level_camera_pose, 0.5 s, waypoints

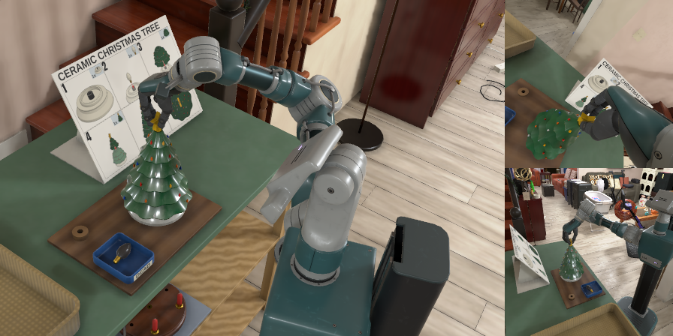R -120 803 1064, 1 100 5, -85 -2 53, 6, tips 15 33 125, 24 54 127, 4 54 125, -10 43 56, -22 42 51. Camera 1075, 7 65 76, 99 -11 0
R470701516501600505415498553006t500500500i500500500m500500500r500500500l500500500

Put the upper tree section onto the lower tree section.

R470694516502600505415499553026t500489499i499515499m501513500r500499504l500498503
